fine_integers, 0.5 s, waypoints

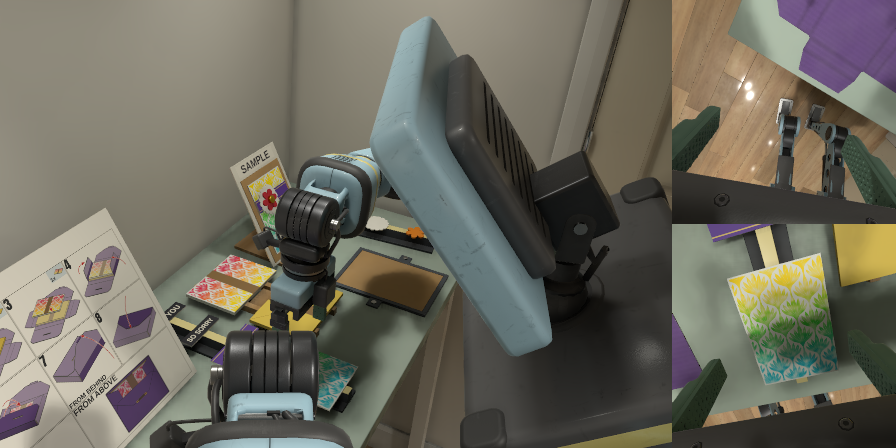R 426 -197 108, 1 0 -100, -32 -95 -1, 110. L 382 202 208, 0 0 -100, 0 -100 0, 110. Base. Camera 299 577 795, 9 -84 -53, -99 -15 6
42577,-19661,10805,-30962,5010,-74,11000,38215,20199,20776,31406,25,-7,11000,0,0,0

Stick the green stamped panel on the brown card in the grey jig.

42009,-20118,3775,-31002,4740,-86,11000,38229,20187,20785,31407,25,-5,11000,-8,-6,0
